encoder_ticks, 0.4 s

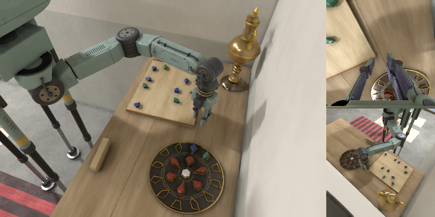R joints -65 97 85 82 -96 -95 90, 759 236 79, 0 0 -100, 96 -29 0, 32. Torso joints 602. Base. Camera 862 -341 794, -28 59 -76, 90 43 0
1303,3152,3019,2985,953,963,3067,32,602,0,0,2048

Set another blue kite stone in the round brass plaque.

1165,3149,3014,2998,952,958,3170,32,601,0,0,2048
